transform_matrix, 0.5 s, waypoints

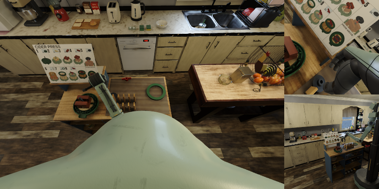R 559 328 1025, -3 -5 -100, 91 41 -5, 51, tips 19 21 149, 27 91 150, 6 91 150, -16 92 145. Base. Camera 96 2 1743, 50 1 -87, 3 -100 0
matrix: -0.412 0.911 -0.029 0.559 0.910 0.410 -0.052 0.328 -0.036 -0.048 -0.998 1.025; gripper: 0.051; thumb: 0.019 0.021 0.149; index: 0.027 0.091 0.150; middle: 0.006 0.091 0.150; ring: -0.016 0.092 0.145
base: 0.000 0.000 0.000

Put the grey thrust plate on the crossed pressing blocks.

matrix: 0.125 0.984 -0.125 0.583 0.988 -0.135 -0.075 0.316 -0.090 -0.114 -0.989 1.002; gripper: 0.052; index: 0.027 0.092 0.150; ring: -0.016 0.093 0.145
